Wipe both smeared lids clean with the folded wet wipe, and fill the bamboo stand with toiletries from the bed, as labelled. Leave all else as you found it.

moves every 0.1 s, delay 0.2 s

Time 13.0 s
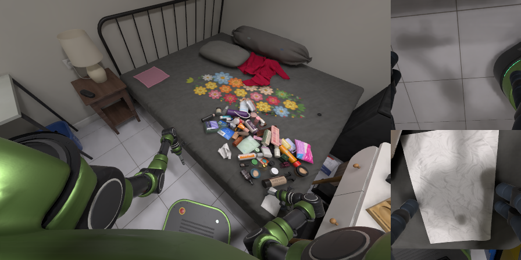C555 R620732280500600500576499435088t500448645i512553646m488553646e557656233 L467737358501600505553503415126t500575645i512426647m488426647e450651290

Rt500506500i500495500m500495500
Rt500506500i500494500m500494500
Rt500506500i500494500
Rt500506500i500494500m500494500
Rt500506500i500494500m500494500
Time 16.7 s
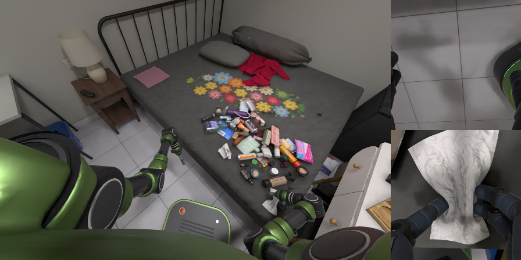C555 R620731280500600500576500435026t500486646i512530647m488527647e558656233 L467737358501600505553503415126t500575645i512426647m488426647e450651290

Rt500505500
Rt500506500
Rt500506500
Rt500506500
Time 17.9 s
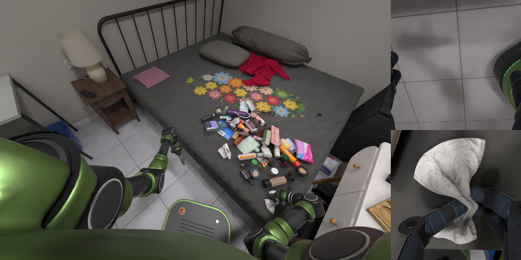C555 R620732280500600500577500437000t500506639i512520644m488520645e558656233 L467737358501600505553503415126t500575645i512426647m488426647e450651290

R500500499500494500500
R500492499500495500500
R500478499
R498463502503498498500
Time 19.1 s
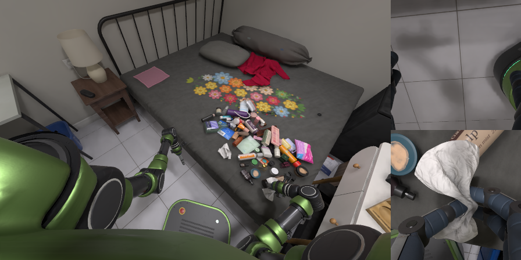C555 R609709298513596524588500453000t500506640i512519644m488519645e547655226 L467737358501600505553503415126t500575645i512426647m488426647e450651290

R474508544505490499500
R482509531503493499500
R490506518
hold
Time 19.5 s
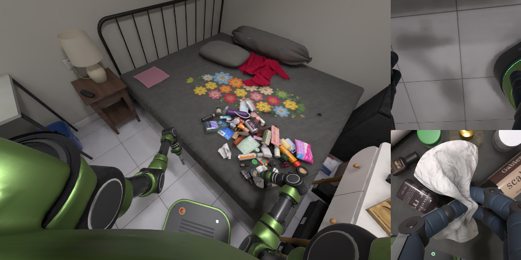C555 R600711314512594531593500463000t500506640i512519644m488519645e550656227 L467737358501600505553503415126t500575645i512426647m488426647e450651290

R498501502
hold
hold
hold
hold
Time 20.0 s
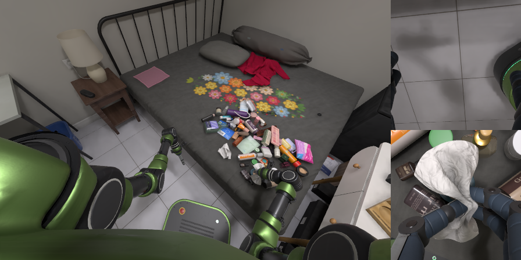C555 R599712316512594532594500465000t500506640i512519644m488519645e551656227 L467737358501600505553503415126t500575645i512426647m488426647e450651290

R500499499
R500499498
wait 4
R500507502493500503500
R500514506485500505500
R500521509479499507500
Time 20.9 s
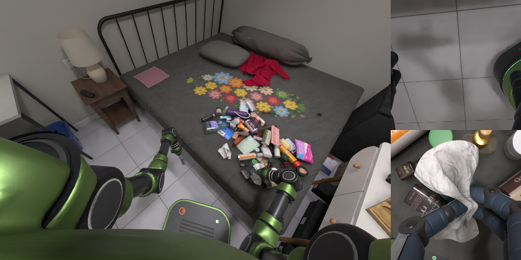C555 R599712315512594532594500465000t500506640i512519644m488519645e552656228 L467737358501600505553503415126t500575645i512426647m488426647e450651290

R500525510478499508500
R499527507482499506500
R500527504488500504500
R505520503
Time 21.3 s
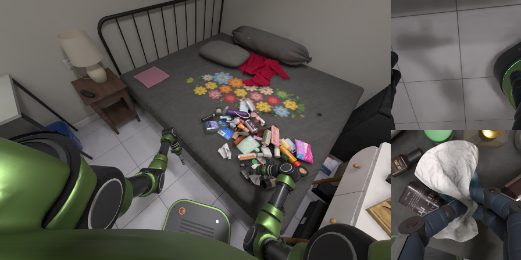C555 R599719318504599511594500465000t500506640i512519644m488519645e561655239 L467737358501600505553503415126t500575645i512426647m488426647e450651290

R512512503
R513505508
R510502512
R502502515500500500500
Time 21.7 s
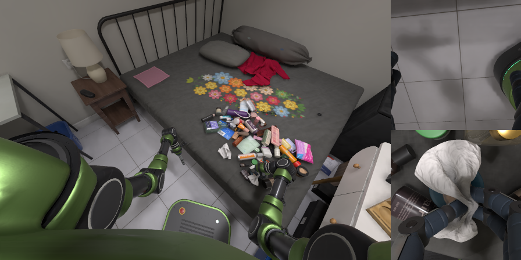C555 R601725319502600503594500465000t500506640i512519644m488519645e565654244 L467737358501600505553503415126t500575645i512426647m488426647e450651290

R495502515
R488502510
R484502503
R484502494
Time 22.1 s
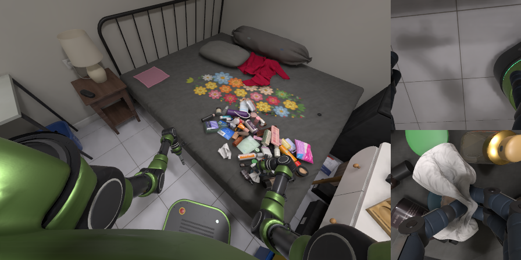C555 R602725323502600502594499465000t500506640i512519644m488519645e566654248 L467737358501600505553503415126t500575645i512426647m488426647e450651290

R488502487
R495502483
R503502483
R511502488
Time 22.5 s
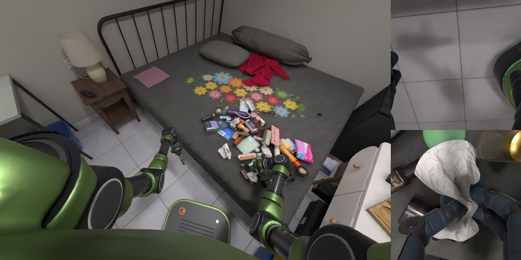C555 R598725322502600503594499465000t500506640i512519644m488519645e564655244 L467737358501600505553503415126t500575645i512426647m488426647e450651290

R515502494
R514502503
R511502510
R503502514
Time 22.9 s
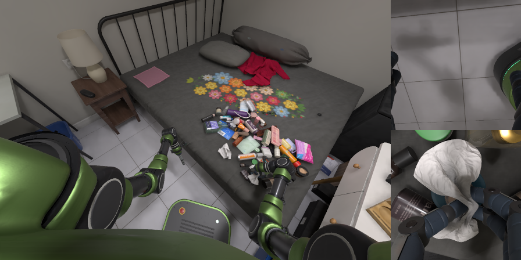C555 R601725319502600503594499465000t500506640i512519644m488519645e565654244 L467737358501600505553503415126t500575645i512426647m488426647e451651290

R496502515
R488502510
R484502503
R484502495
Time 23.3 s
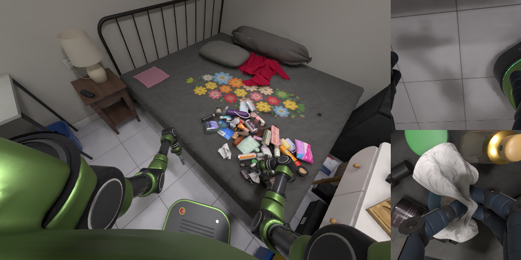C555 R602725323502600502594499465000t500506640i512519644m488519645e566654248 L467737359501600505553503415126t500575645i512426647m488426647e450651290

R487502487
R495502483
R503502482
R511502488
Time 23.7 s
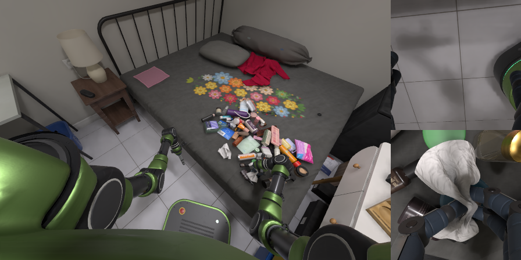C555 R598725322502600503594499465000t500506640i512519644m488519645e564655244 L467737358501600505553503415126t500575645i512426647m488426647e450651290

R515502494
R515502504
R511502510
R503502514
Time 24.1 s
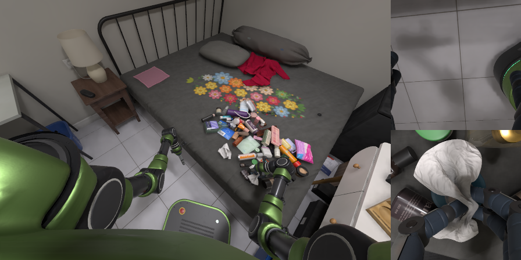C555 R601725319502600503594499465000t500506640i512519644m488519644e565654244 L467737358501600505553503415126t500575645i512426647m488426647e451651290

R496499515
R494485511
R496468507502501500500
R506449507504507498500
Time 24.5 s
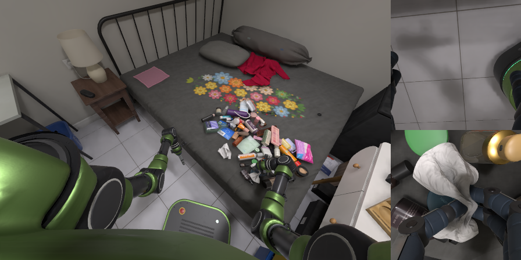C555 R602725323502600502594499465000t500506640i512519644m488519645e566654248 L467737358501600505553503415126t500575645i512426647m488426647e450651290

R517439507507514496500
R535442506507525493500
R552452503507534491500
R567467500506541490500
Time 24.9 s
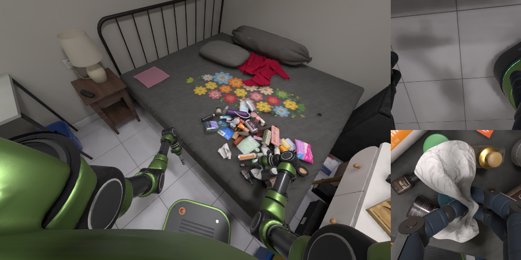C555 R604710326505600507590499457000t500506640i512519644m488519645e565654245 L467737358501600505553503415126t500575645i512426647m488426647e450651290

R575479498505544490500
R579490498504546490500
R580498497503546491500
R581504498503546491500
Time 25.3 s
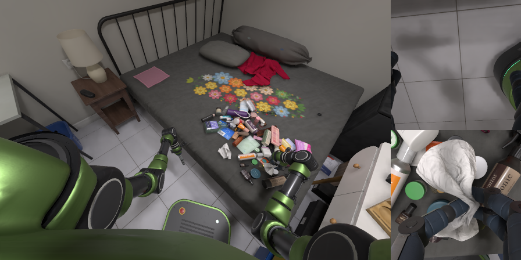C555 R625699326518598507562494422000t500506640i512519644m488519645e568654246 L467737358501600505553503415126t500575645i512426647m488426647e450651290

R581509497503547491500
R580513498504547492500
R576516499504546492500
R565517500505540493500
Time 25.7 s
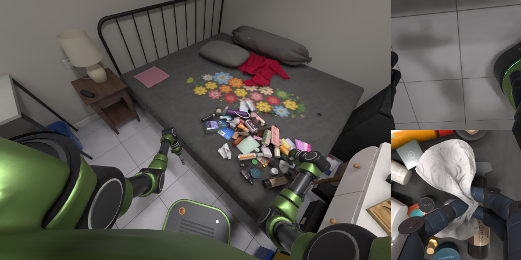C555 R652701325528596497515493401000t500506640i512519644m488519645e576651251 L467737358501600505553503415126t500575645i512426647m488426647e450651290

R550516502505533494500t500519486
R531511501504521496500
R515506501
R505502500501504498500i500481493
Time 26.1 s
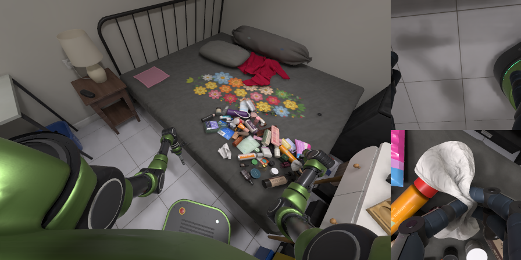C555 R672706325531594489471498404000t500507639i512519644m488519645e585647258 L467737358501600505553503415126t500575645i512426647m488426647e450651290

hold
hold
hold
hold
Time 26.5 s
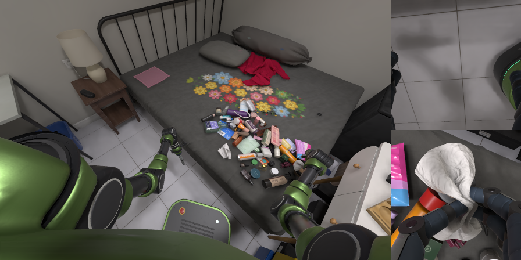C555 R675707325532594488465500406000t500507640i512519645m488519645e586646259 L467737358501600505553503415126t500575645i512426647m488426647e450651290

hold
R503508500503500508500
R506517500506500516500
R509524500508500522500
R508527499508500522500
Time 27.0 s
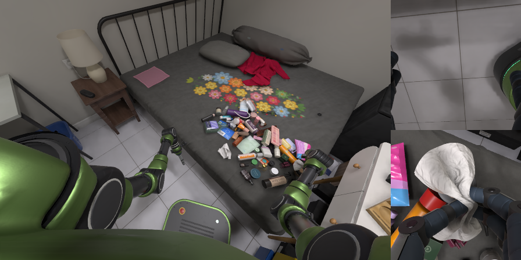C555 R675709325529595489465500406000t500506640i512519645m488519645e589645259 L467737358501600505553503415126t500575645i512426647m488426647e450651290

R506527499507500517500
R503525498504500511500
R502518493
R503511488
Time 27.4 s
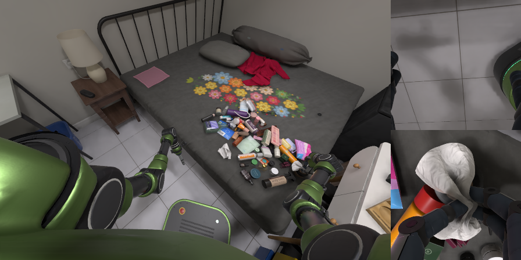C555 R677718326507600497465500406000t500506640i512519645m488519645e599638263 L467737358501600505553503415126t500575645i512426647m488426647e450651290

R507505486
R511503488
R514502495500500500500
R515502503
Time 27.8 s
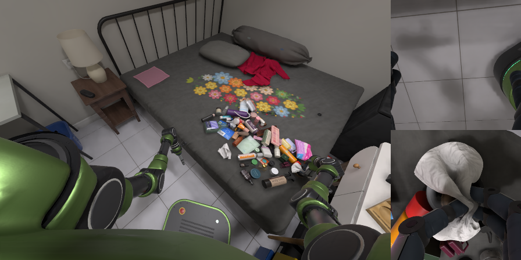C555 R679721323504600498465500406000t500506640i512519645m488519645e603636263 L467737358501600505553503415126t500575645i512426647m488426647e450651290

R510502510
R504502515
R494502514
R487502511
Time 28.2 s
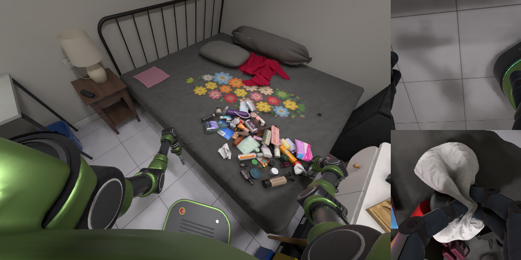C555 R683721324503600498465499406000t500507639i512519645m488519645e609631266 L467737358501600505553503415126t500575645i512426647m488426647e450651290

R482502503
R481502495
R486502488
R494502483
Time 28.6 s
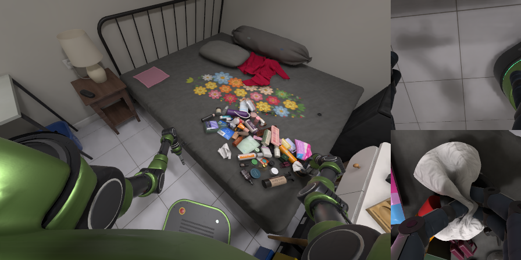C555 R680721327504600498465500406000t500507639i512519645m488519645e605634266 L467737358501600505553503415126t500575645i512426647m488426647e450651290

R503503483
R510503487
R514502495
R514502502
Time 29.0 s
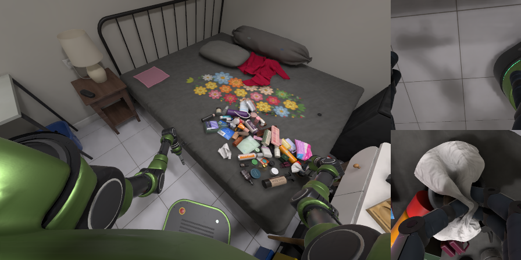C555 R679721323503600499465500406000t500507639i512519645m488519645e603636263 L467737358501600505553503415126t500575645i512426647m488426647e450651290

R510502510
R504502514
R495502514
R487502511
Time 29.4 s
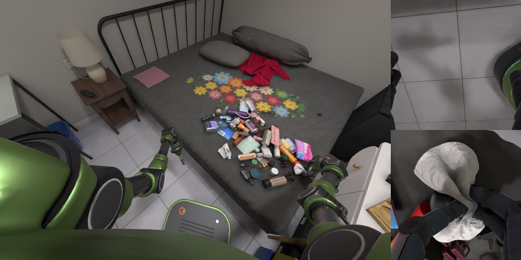C555 R683721324503600498465499406000t500507639i512519645m488519645e609630266 L467737358501600505553503415126t500575645i512426647m488426647e450651290

R482502503
R481502496
R486502488
R493502483
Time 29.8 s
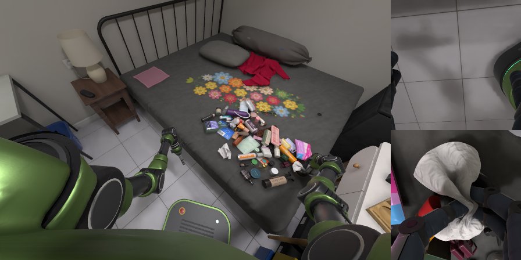C555 R680721327504600498465500406000t500507639i512519645m488519645e605634266 L467737358501600505553503415126t500575645i512426647m488426647e450651290

R502503483
R510503487
R514502495
R515500501
